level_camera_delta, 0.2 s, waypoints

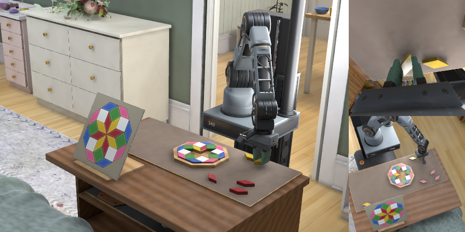R 323 820 1691, 0 100 -1, -70 1 72, 24. Camera 861, 0 36 93, 100 -1 0

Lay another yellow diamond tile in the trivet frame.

R483480508500500500494
